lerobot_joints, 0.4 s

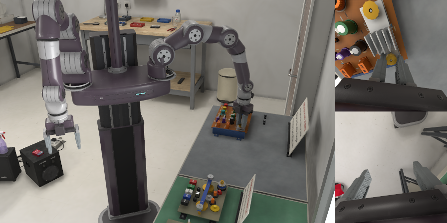R joints 16 14 34 120 0 12 -16, 320 -259 245, 0 0 -100, 0 100 0, 94. L joints 86 60 28 74 -1 18 -150, 86 606 72, 0 0 -100, 90 43 0, 23. Torso joints 918. Base. Camera 1402 -136 938, -85 22 -47, 26 97 -1
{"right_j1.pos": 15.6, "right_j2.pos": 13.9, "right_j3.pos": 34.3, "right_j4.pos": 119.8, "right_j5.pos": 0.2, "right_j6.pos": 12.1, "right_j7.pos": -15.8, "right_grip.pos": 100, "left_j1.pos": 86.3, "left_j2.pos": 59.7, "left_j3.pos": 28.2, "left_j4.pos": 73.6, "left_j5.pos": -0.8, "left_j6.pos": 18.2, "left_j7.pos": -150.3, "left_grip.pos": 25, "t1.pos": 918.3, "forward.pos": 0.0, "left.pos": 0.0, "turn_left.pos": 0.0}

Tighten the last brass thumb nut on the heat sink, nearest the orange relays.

{"right_j1.pos": 15.7, "right_j2.pos": 13.9, "right_j3.pos": 34.3, "right_j4.pos": 119.8, "right_j5.pos": 0.3, "right_j6.pos": 12.1, "right_j7.pos": -16.0, "right_grip.pos": 100, "left_j1.pos": 86.2, "left_j2.pos": 59.6, "left_j3.pos": 28.2, "left_j4.pos": 73.8, "left_j5.pos": -1.3, "left_j6.pos": 18.2, "left_j7.pos": -166.1, "left_grip.pos": 0, "t1.pos": 918.5, "forward.pos": 0.0, "left.pos": -0.1, "turn_left.pos": 0.0}
